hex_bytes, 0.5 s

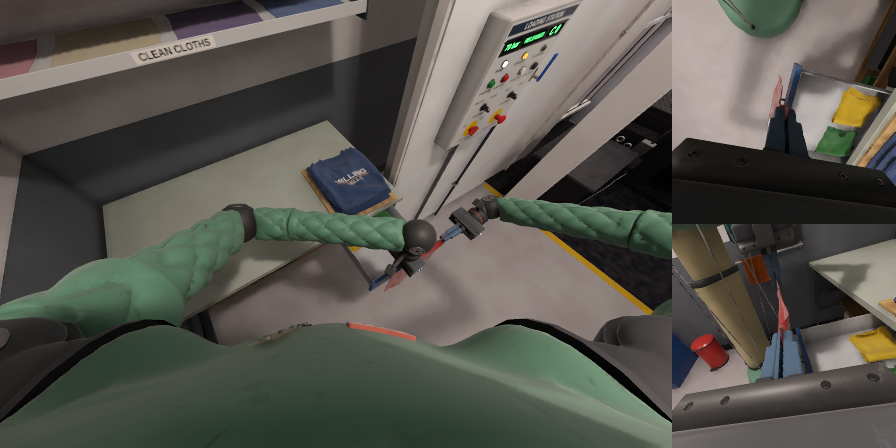R 386 712 380, -85 21 -49, -50 0 87, 2. L 197 703 264, -2 100 -1, -53 0 85, 2. Base. Head 0 58. Camera 1664, 0 85 52, 100 1 0

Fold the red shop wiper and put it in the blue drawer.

6ECA0284E800800800F907EEA0290C7ED89E817F90800800800800800
